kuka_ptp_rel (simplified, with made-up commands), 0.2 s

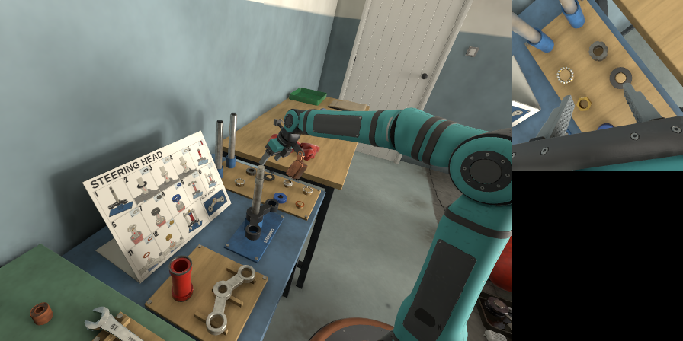R joints 11 2 106 10 46 164, 758 -104 132, 45 4 -89, 1 -100 -3, 74. Camera 124 575 642, 61 -59 -52, -64 -76 11

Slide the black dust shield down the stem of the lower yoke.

PTP_REL {A1 2.19, A2 1.91, A3 1.22, A4 2.37, A5 -3.28, A6 -0.06}
